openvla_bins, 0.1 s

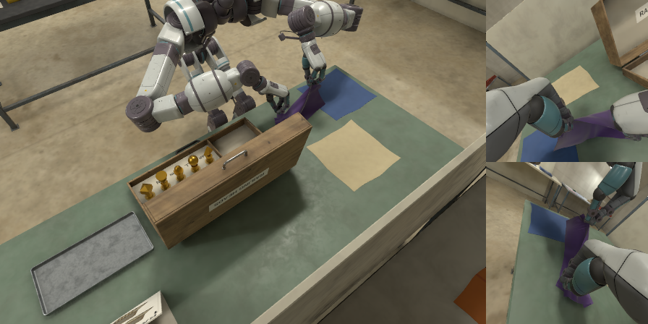R 154 -240 1448, 9 61 79, 99 -9 -5, 0, tips 19 55 152, 31 63 155, 6 62 154. L 288 -339 1368, 4 62 78, -58 -62 52, 0, tips 20 -47 154, 29 -58 153, 5 -60 154. Base. Camera 1056, -4 -61 -79

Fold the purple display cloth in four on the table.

127 127 127 128 128 128 0 127 129 128 128 128 128 127 128 129 128 128 128 128 128 128 0 128 128 128 128 128 128 128 128 128 128 128 128
